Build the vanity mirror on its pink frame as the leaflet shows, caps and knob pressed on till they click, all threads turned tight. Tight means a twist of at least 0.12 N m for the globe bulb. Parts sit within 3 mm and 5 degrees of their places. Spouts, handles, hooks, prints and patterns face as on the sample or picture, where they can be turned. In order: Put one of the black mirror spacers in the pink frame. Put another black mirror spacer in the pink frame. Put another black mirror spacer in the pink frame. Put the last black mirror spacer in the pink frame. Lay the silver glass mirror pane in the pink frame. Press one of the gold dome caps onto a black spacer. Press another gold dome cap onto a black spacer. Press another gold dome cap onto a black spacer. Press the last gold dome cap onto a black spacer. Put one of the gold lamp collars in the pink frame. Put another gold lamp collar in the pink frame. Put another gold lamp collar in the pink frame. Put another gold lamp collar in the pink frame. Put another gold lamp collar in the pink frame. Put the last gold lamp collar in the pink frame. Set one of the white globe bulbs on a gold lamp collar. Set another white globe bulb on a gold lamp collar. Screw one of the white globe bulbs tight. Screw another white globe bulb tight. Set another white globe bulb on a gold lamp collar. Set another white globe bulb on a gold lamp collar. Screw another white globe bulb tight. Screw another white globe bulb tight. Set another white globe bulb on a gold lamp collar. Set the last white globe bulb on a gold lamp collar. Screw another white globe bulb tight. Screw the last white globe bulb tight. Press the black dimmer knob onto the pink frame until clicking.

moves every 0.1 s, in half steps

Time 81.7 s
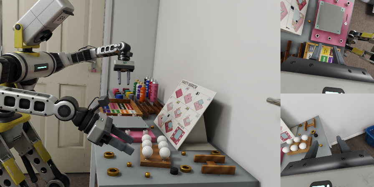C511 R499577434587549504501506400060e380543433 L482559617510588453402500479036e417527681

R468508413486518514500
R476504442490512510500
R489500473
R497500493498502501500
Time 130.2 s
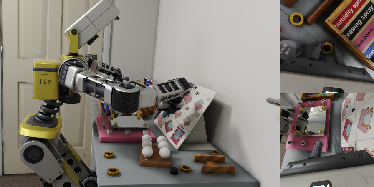C511 R527581545470573561590500544035e492546461 L476607726531588464425499434037e412539694

L502458499500506500500
L499436493500516500500
L498426481499524498500
L495432463500526500500
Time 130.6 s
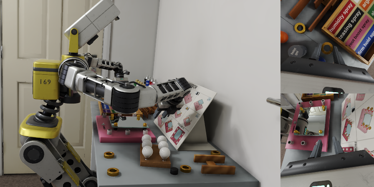C511 R527581545470573561590500544035e492546461 L476595724527588461418500442037e411538694

L493446444500528500500
L491466425500530500500
L490486411498530501500
L486496400498532501500
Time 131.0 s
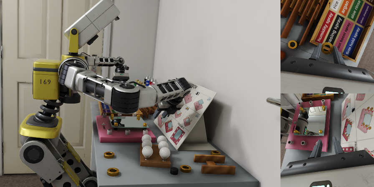C511 R527581545470573561590500544035e492546461 L474587709518588457408500461037e403539694

L486500393497534500500e470516491
L485502392497534500500e477516493
L487502392497534500500e482510494
L487502392498534501500e492506496
